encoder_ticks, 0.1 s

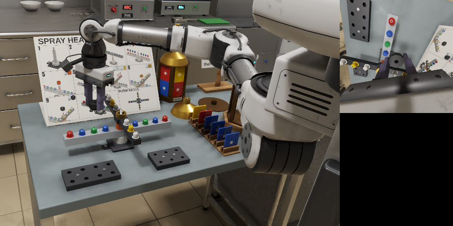R joints 48 98 -89 88 -81 91 -57, 803 -37 140, 0 1 -100, 99 11 0, 36. Torso joints 635. Base. Camera 76 507 590, 56 -69 -46, -75 -66 9
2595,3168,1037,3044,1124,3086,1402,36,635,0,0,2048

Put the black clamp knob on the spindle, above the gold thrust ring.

2628,3171,1062,3072,1129,3109,1135,27,635,0,0,2048
